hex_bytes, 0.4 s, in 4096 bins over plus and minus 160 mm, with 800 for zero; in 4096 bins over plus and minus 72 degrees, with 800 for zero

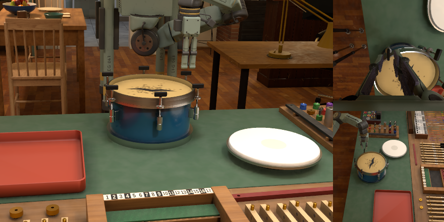R 81 342 1462, 0 100 0, 20 0 -98, 26. Base. Camera 554, 1 33 94, 100 -4 0

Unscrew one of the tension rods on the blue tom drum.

7FF7FF8A7800800800CEE800800800
